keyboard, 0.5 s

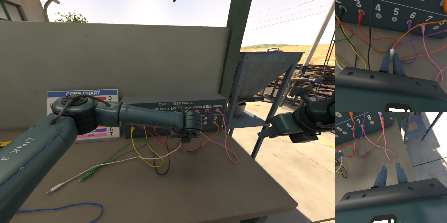R 335 242 321, -3 80 60, 100 -1 5, 26. L 64 341 447, -4 74 67, 100 0 5, 11. Base. Camera 466, 0 43 90, 100 0 0

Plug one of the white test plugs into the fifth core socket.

L> a2 f9 w73 q4 x11
